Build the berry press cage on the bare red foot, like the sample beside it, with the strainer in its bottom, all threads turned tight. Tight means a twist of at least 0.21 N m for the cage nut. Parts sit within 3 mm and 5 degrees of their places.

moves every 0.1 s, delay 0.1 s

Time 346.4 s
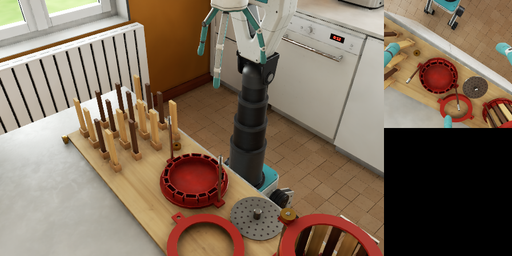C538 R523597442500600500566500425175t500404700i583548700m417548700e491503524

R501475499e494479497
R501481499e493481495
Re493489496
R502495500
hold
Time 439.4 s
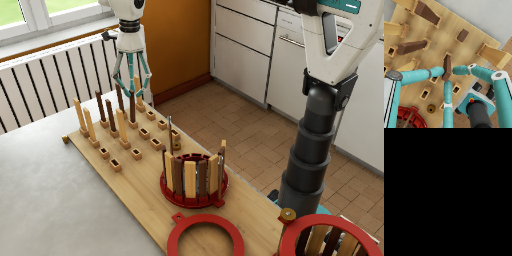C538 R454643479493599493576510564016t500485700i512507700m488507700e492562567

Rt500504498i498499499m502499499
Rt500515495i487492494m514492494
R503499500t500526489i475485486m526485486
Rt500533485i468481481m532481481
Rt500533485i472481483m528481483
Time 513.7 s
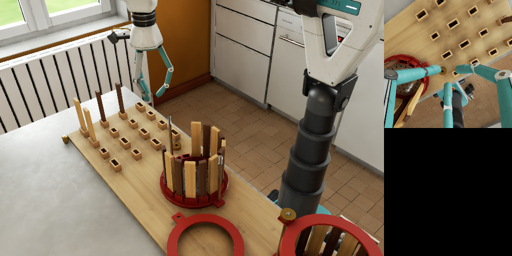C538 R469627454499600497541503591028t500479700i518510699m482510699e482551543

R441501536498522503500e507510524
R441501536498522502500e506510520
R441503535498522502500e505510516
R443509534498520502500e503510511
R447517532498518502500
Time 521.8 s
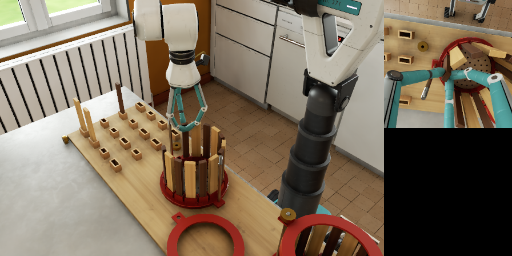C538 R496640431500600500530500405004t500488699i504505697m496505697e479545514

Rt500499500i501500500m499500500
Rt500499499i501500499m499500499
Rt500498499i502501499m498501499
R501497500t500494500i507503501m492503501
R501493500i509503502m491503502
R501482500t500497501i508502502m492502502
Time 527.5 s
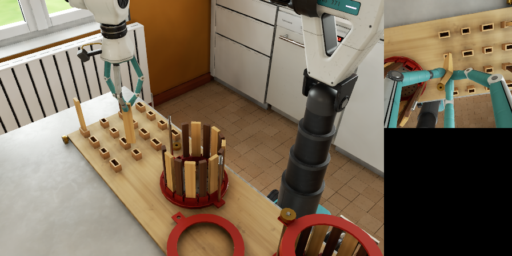C538 R459627437500600500492500600004t500489699i503506697m496505697e478551524

R562504476500458499500m524474484
R559508481500467499500
R549514491500479499500
R536517500
R522514504
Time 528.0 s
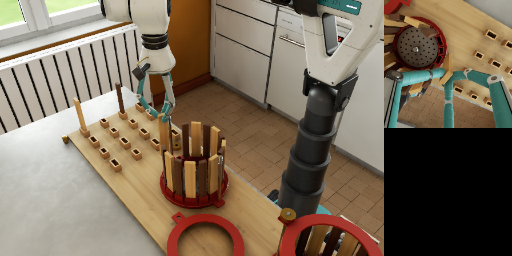C538 R483630428500600501440500580003t500489699i502506697m494504698e478551515

hold
hold
hold
hold
R502500500499489499500
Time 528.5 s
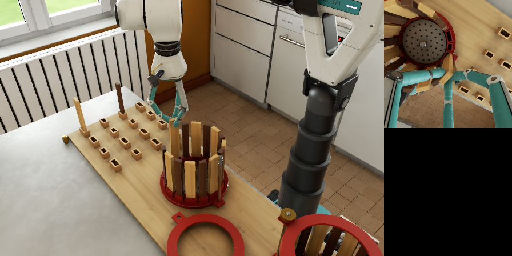C538 R488634429501600500437500578004t500488699i501506697m494504698e477552516

R502502500499480498500
R502502500499481498500
hold
Rt501530487m532479483
hold
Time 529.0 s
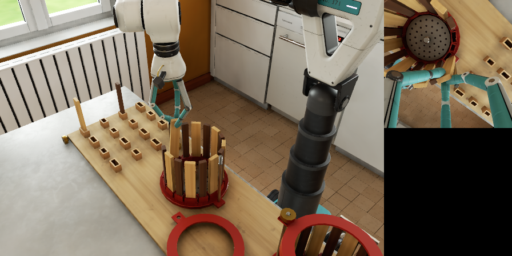C538 R488634429503600500424502565007t500488699i494505694m489501698e477554517

Rt501530487i483482488m533481483
hold
R500499499500488497500
R498499497498467492500e499508501
R497500497497460490500m534482483
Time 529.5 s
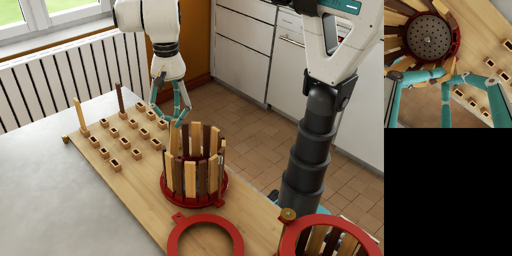C538 R488634428504600500420504560007t500489699i494505694m489501699e477555516

R498501497497469492500
R500502499
R502502499
R502503499m535483482
R502505499
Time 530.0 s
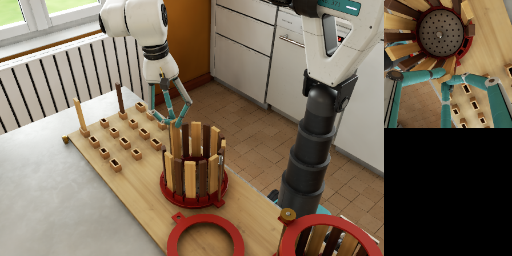C538 R488635428513599500406512530007t500489699i494505694m489501699e477557516

R501506500
R502506500m535484482
R502506500
R502506500
R501507500m536485482
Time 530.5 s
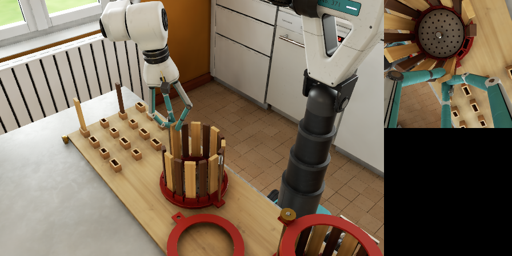C538 R488638428513599500405512530007t500489699i494505694m490502699e476559516

R501506500
R501504500
R502502500
Rm536486482
hold
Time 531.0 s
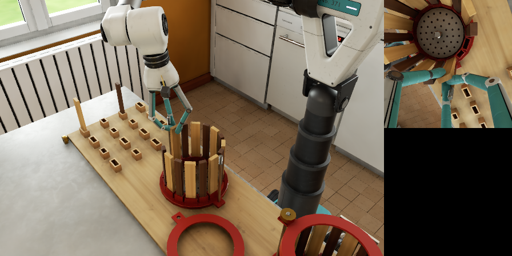C538 R488640428513599500405512530007t500489699i494506694m490502699e476560516

hold
R501499500t500517494i490489494m521492492
Rt500502500i499499500m502499500
R501498500t500499500i501500500m499500500
Rt500499500i502500500m499501500
Rt500499499i502500500m500501499
Rt500498499i503500500m499501499
R502497499t500493500i513503503m496504500
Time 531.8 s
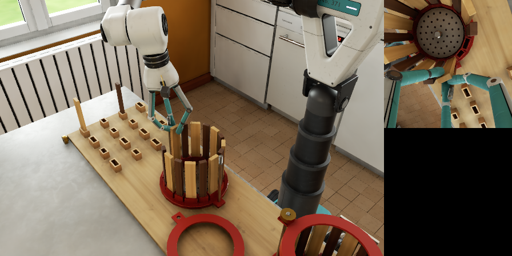C538 R488640428513599500406512530012t500486699i496508694m487503699e476560516

R502493499t500492500i516503503m496505500
R502482500t500494501i516502504m497505501
R500470502500501501500i510501502m498504500
R494463509501504501500t500501500i506500501m499503500
R487463519501509501500t500502500i503500501
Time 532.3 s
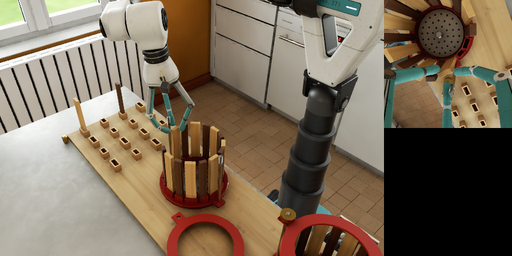C538 R488636428513599500406512530028t500477700i515510699m482509700e477558517

R478474531502518502500m501502500
R472486541503527502500e505494542
R468495546503536503500
R467499548503543503500
R466500548503548504500m500499500
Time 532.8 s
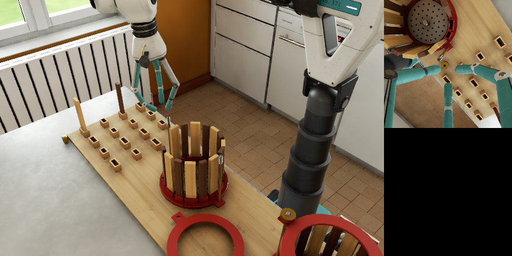C538 R479627440510599499417509555029t500479700i518510700m482511699e478554529

R466501548503552504500
R466501548502555504500
R466501548502557504500e514505543
R467501548501558504500
R466501548500558504500
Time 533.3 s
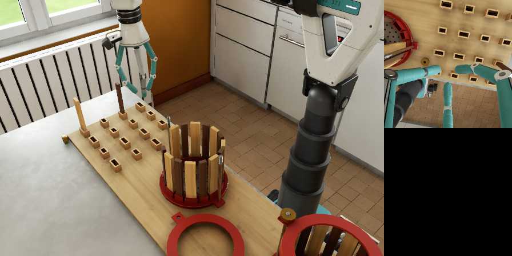C538 R464627460504600497475504597029t500479700i518510700m482510699e483557548

R467501547499557504500
R466503548498555503500
R467509546498551503500
R469516544497546502500
R475521536498540502500
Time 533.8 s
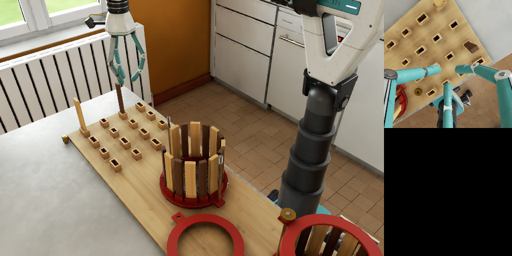C538 R449629479496600495551506586029t500479700i518510700m482510699e490561563

R481522528498533502500
R490516517499522502500
R496509508499512501500
hold
hold
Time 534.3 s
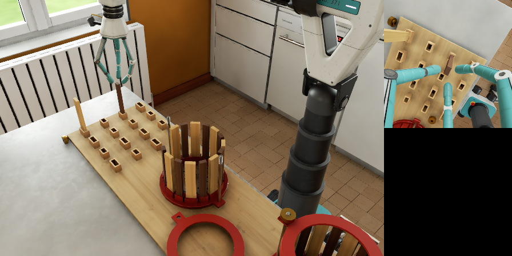C538 R441637490492600495582509557029t500479700i518510700m482510699e493565570

hold
hold
hold
hold
R501504500500494501500
R501509500500489501500
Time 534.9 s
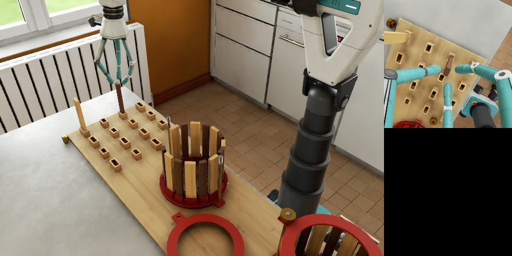C538 R441637490492600494582510556029t500479700i518510700m482510699e493565570

R503514502500489501500
R505514504t500503500i498498500m502499500
R509510506t500505500i496497500m504498500
R511506507t500505500i496497500m504498500
R509502506t500505500i495498500m504498500
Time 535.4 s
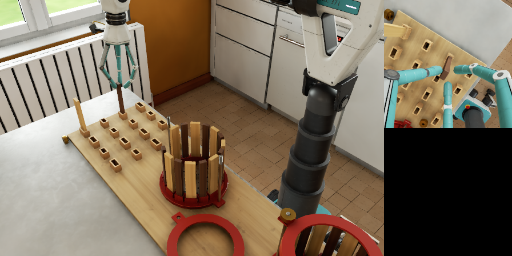C538 R442643492492599494576510564020t500484700i514508700m485508699e495567572

Rt500505500i495498500m504498500
Rt500501500i496498500m504498500
Rt500500499i496497500m504498500
Rm504498500
Rt500513496i487492495m512493495
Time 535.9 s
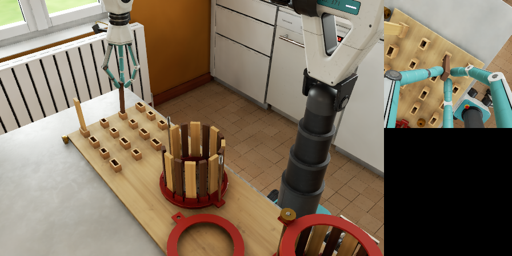C538 R443643493492599494576510564012t500484700i509505700m490506699e496567573

Rt500525491i475486487m524486487
Rt500533486i467480480m531481481
R502498499i470480481
R501496499i469480481
R502485500
R504472500
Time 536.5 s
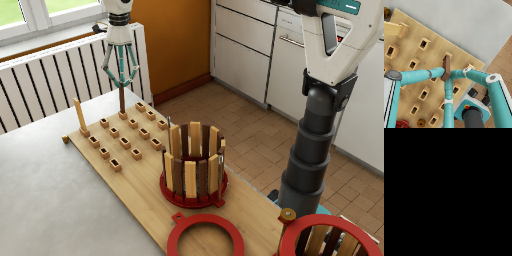C538 R443643493492599494576510564003t500487698i503504698m496504697e496567573

R507459497500501500500i470480481e501489499
R511455492500502500500e498488496
R516463476500508499500
R522476461500514498500
R527488447500522497500
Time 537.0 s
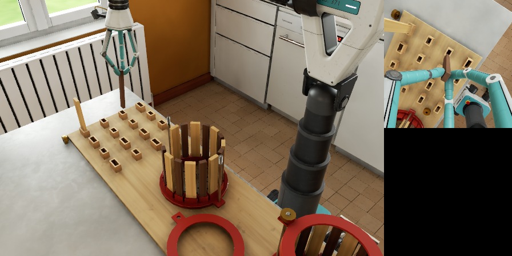C538 R446629489492599494579510560003t500488698i503505698m496504697e494562570

R530495440501527496500
R531498436500531496500t500523490m529484483e477483453
R532499436500534496500m530484483e479481450
R531499437500536497500t500493504i504502502m497503503
R523499455500527498500t500496504
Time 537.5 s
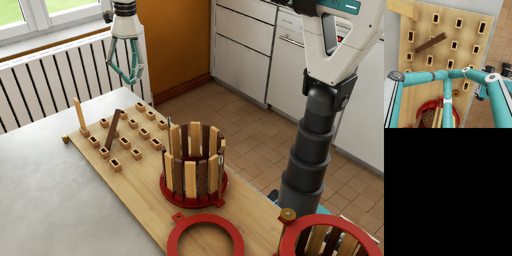C538 R456627467495600497595506530000t500495696i503502697m496502696e486556554

R514499475t500495503i502501502
Rt500509496i487493494m514493494
R503499500499502499500t500501500i501501500m499500500
Ri503502501
hold
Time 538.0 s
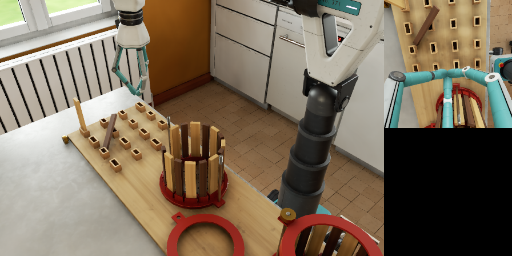C538 R462627456496600498600504506000t500493698i505502698m495502698e482553544

Rt500498501i503502501m498502501
R495498505498493501500t500493500i507504500m493504500
R484499512496484502500t500487500i511507500m489507500
R471501521492473503500t500489500i510506500m490506500
R462504528490465504500
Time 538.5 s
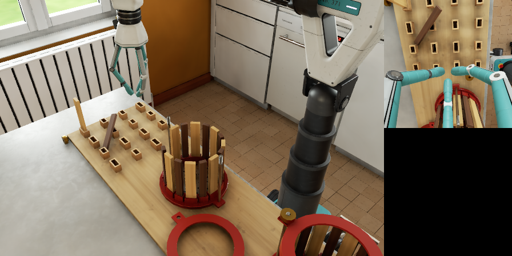C538 R460627457496600496599504513018t500484699i513508699m487508699e483554547

R457510532488458506500i502501500
R457518532487453509500
R461528529486451512500
R467537526485450515500
R474545521486452517500
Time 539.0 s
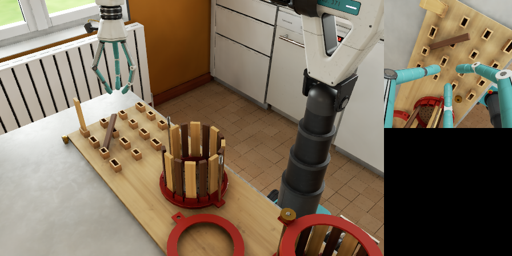C538 R443633467496597477576518563031t500478700i519511700m481511700e489564562

R481550516486455518500
R489549511488460518500
R495543507490466517500
R499529504493476513500
R501515502
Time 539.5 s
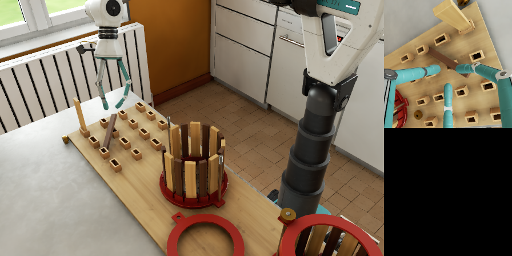C538 R435652472495590457521543588031t500478700i519511700m481511700e495572572

hold
R502501499499498501500
hold
hold
R502498500
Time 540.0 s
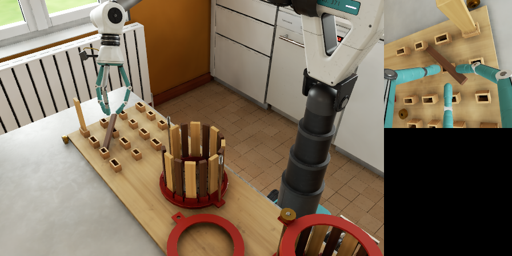C538 R435656473495588453507547588031t500478700i519511700m481511700e496574573

R501500500499502496500
R498508501498506483500e490501486
R496515501497509474500e483505475
R495519501497508477500e484506476
R497518500t500504500i497498500m503498500
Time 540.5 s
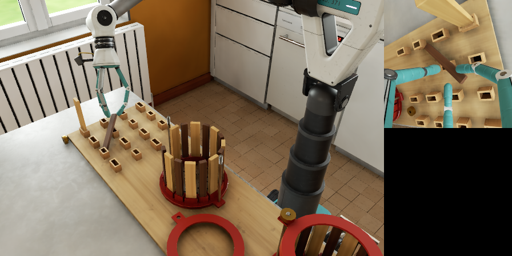C538 R435659473508587451521547586031t500478700i519511700m481511700e493574570

R500512500499502495500t500510500i492495500m508495500
Rt500503499i497498499m503498499
R502502500t500507498i491495497m509495497
Rt500507497i490495496m510494496
Ri490495497m510495497
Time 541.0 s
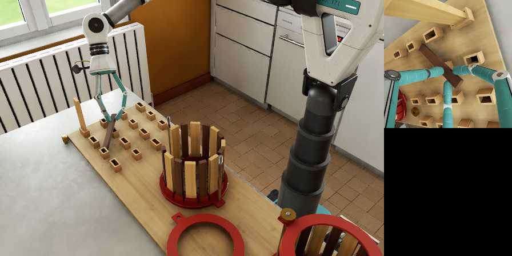C538 R434663473513585449528546584014t500489698i513506698m486506698e491576566

hold
hold
hold
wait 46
R502489497t500499501i492498498m508498498
R501479494t500498501i494499499m506499499
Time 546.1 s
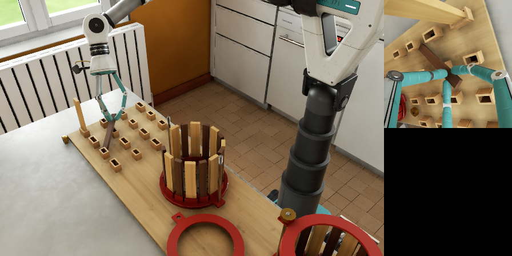C538 R434663473513585449527546584011t500492697i513505698m487505698e491576566

R501471490t500497501i495499499m505499499
R501468488502500500500t500497501i495500499m504500499
R501468484506500501500i496500499
R501469480510500503500t500498500m504500499
R501470476515500504500t500499500i497500499m504500499
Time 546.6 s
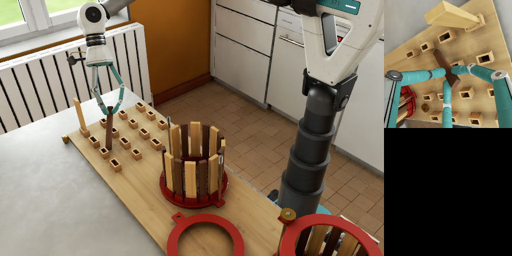C538 R434653469513587452527543586015t500488698i514506699m486506699e490573565

R501472474518500505500t500499500m503500499
R500473472520500505500i497501499
R500475471521500506500e481474450
R501475470521500506500e483471446
R502474472520500506500i497500500
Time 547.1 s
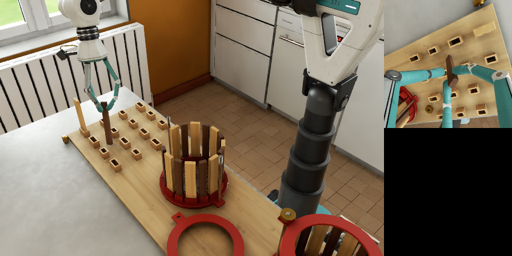C538 R433643459507597476525522594016t500487698i514507699m486506699e483565550

R502472477517500505500m503500500
R502473483514500504500
R502480490510500503500
Rm503500499
hold
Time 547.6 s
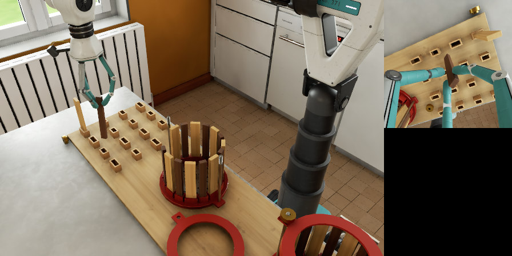C538 R433634453501600496524503597017t500487698i514507699m486507699e479555532

hold
R502498500
hold
hold
hold
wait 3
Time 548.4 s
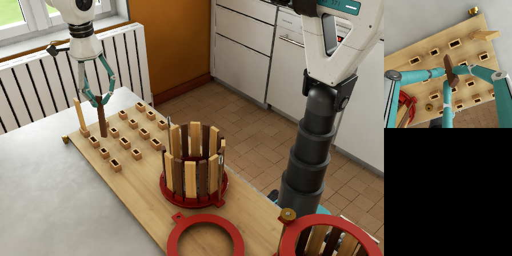C538 R433634453501600497524502597017t500487698i514507699m486507699e479554531

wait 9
R511498494501507499500t500503499i492497497m507497497
R520498487502514498500t500505499i490495497m510496497
R529498481504521497500i490495497
R533498478505526497500
R535498477506529497500i491498497m509498497
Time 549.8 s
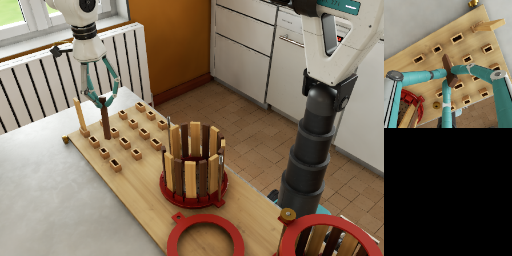C538 R439633449503600500539499592011t500492697i513504699m487504699e478553527

R535498476507531497500
R535498476507530497500
R534500477506527498500e500494476
R528505482504520499500
R521510487503512499500
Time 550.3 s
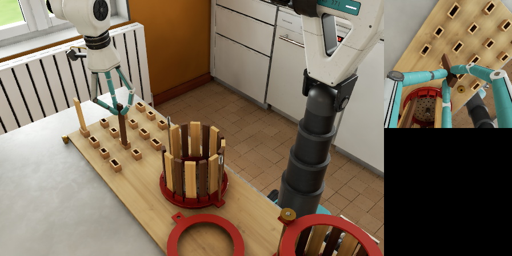C538 R451633440508600506570490571011t500492697i513504699m487504698e478551519

R512510493501506499500
hold
R503502499500501500500
hold
hold
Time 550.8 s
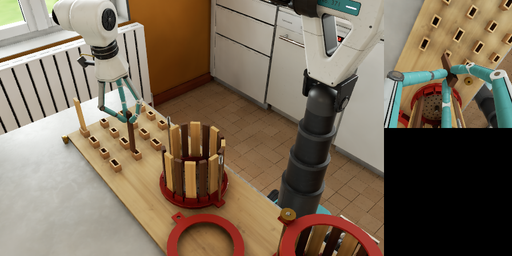C538 R456637437509599507577488563011t500492697i513504699m487504698e478551516

hold
R501498500
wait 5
R502499500
R503501501502501498500
R504503502503501497500
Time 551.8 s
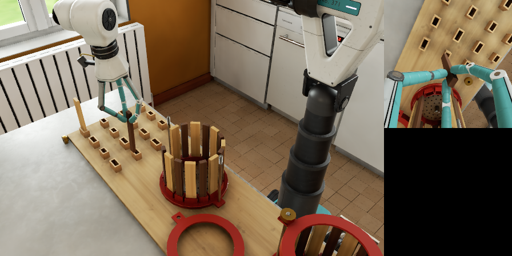C538 R456637437509599508577488563011t500492697i513504699m487504698e478551516

R504504502
R502503501
R502503501
R502502501
R502503500
